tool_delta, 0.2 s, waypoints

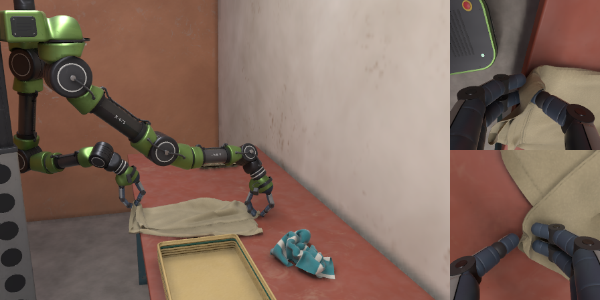R 127 723 1636, -7 100 1, -97 -7 23, 14, tips 0 -16 144, 12 16 145, -12 16 145. L -349 695 1654, 19 98 -1, 91 -17 38, 0, tips 0 5 142, 12 -8 145, -12 -8 145. Base. Camera 1539, 0 28 96, 100 0 0

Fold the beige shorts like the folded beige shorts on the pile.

R500503500500500500507t500496502i500503502m500503502 L500500500500500500501t500486492i500513494m500514494 B500500500
